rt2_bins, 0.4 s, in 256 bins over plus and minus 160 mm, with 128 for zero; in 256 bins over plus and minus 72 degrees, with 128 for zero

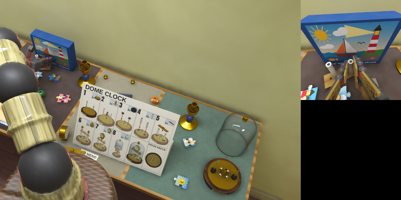R 788 359 69, 79 -17 -58, -22 -98 0, 14. Base. Camera -265 -241 1245, 61 3 -79, 15 -98 9

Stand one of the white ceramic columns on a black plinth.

0 127 127 142 128 128 128 240 128 128 128
